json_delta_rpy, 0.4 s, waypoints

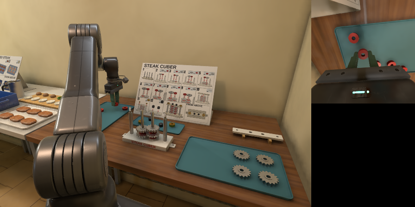R 679 353 51, 0 0 -100, -100 0 0, 30. Base. Camera -153 -271 443, 85 37 -37, 40 -92 -1

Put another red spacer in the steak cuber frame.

{"arm": {"position": {"x": -88.1, "y": -116.5, "z": 72.8}, "grip": 0.19}}
